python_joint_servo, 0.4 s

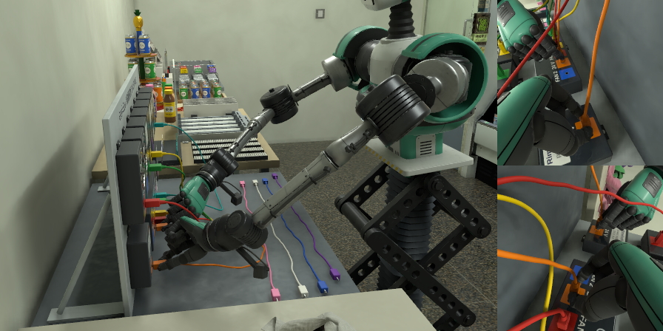R joints 69 9 -88 62 20 -15 -19, 658 115 836, 86 3 -51, -4 100 0, 2, tips 16 35 124, 17 59 125, 6 45 63, -10 43 56, -22 42 51. L joints 98 47 -139 67 -132 -32 157, 663 293 836, 86 -2 -51, 3 100 1, 2, tips 16 -35 124, 16 -59 125, 6 -45 63, -10 -43 56, -22 -42 51. Torso joints 257. Base. Camera 626 1168 1336, -15 -93 -32, -99 16 -1
right.servo_j([1.201, 0.155, -1.533, 1.076, 0.343, -0.262, -0.338])
right.gripper.move(0.002)
right.move_thumb(0.016, 0.035, 0.124)
right.move_index(0.017, 0.059, 0.125)
right.move_middle(0.006, 0.045, 0.063)
right.move_ring(-0.010, 0.043, 0.056)
right.move_little(-0.022, 0.042, 0.051)
left.servo_j([1.710, 0.817, -2.422, 1.172, -2.310, -0.565, 2.748])
left.gripper.move(0.002)
left.move_thumb(0.016, -0.035, 0.124)
left.move_index(0.016, -0.059, 0.125)
left.move_middle(0.006, -0.045, 0.063)
left.move_ring(-0.010, -0.043, 0.056)
left.move_little(-0.022, -0.042, 0.051)
torso.move(0.257)
base.move(0.000, 0.000, 0.000)

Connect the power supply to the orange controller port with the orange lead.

right.servo_j([1.231, 0.129, -1.573, 1.003, 0.389, -0.219, -0.352])
right.gripper.move(0.000)
right.move_thumb(0.019, 0.066, 0.109)
right.move_index(0.022, 0.028, 0.109)
right.move_middle(0.007, 0.045, 0.063)
right.move_ring(-0.010, 0.043, 0.055)
right.move_little(-0.021, 0.042, 0.051)
left.servo_j([1.691, 0.772, -2.433, 1.096, -2.317, -0.600, 2.786])
left.gripper.move(0.000)
left.move_thumb(0.020, -0.065, 0.109)
left.move_index(0.022, -0.029, 0.110)
left.move_ring(-0.010, -0.042, 0.056)
left.move_little(-0.021, -0.042, 0.051)
